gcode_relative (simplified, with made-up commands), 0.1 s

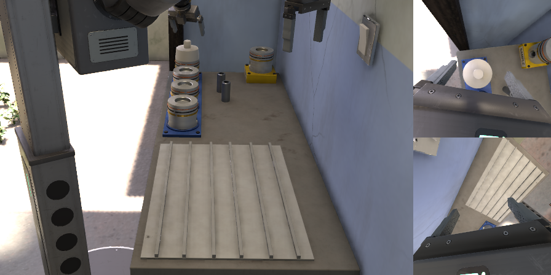R 418 -403 408, 0 0 -100, -97 -26 0, 110. L 570 446 208, 38 33 -86, 65 -76 0, 109. Base. Camera -282 -1169 700, 44 76 -47, 87 -50 2

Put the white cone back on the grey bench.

T2 G91 G1 X-1.0 Y-0.5 Z-3.2 A-0.6 B0.5 C0.0 S109.3
